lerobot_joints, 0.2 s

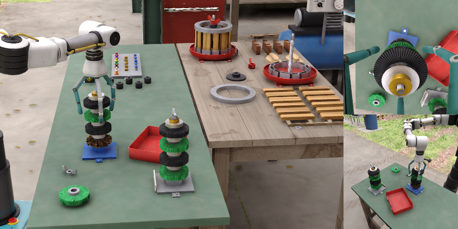R joints 77 43 -85 99 -101 88 -115, 490 -130 156, 0 0 -100, 99 -14 0, 112, tips 0 -62 200, 54 32 200, -55 31 200. Torso joints 432. Base. Camera 889 -1899 947, -7 91 -41, 100 8 0
{"j1.pos": 76.5, "j2.pos": 42.7, "j3.pos": -84.8, "j4.pos": 99.1, "j5.pos": -100.9, "j6.pos": 87.8, "j7.pos": -115.5, "grip.pos": 64, "thumb_x.pos": 0.0, "thumb_y.pos": -62.5, "thumb_z.pos": 199.7, "index_x.pos": 54.2, "index_y.pos": 31.6, "index_z.pos": 199.8, "middle_x.pos": -54.5, "middle_y.pos": 31.0, "middle_z.pos": 199.9, "t1.pos": 432.3, "forward.pos": 0.0, "left.pos": 0.0, "turn_left.pos": 0.0}

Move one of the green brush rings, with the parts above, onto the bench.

{"j1.pos": 76.3, "j2.pos": 42.7, "j3.pos": -84.8, "j4.pos": 99.1, "j5.pos": -101.1, "j6.pos": 87.5, "j7.pos": -115.4, "grip.pos": 65, "thumb_x.pos": 0.0, "thumb_y.pos": -62.7, "thumb_z.pos": 199.7, "index_x.pos": 54.0, "index_y.pos": 31.2, "index_z.pos": 199.8, "middle_x.pos": -54.0, "middle_y.pos": 31.6, "middle_z.pos": 199.7, "t1.pos": 432.4, "forward.pos": 0.0, "left.pos": 0.1, "turn_left.pos": 0.0}
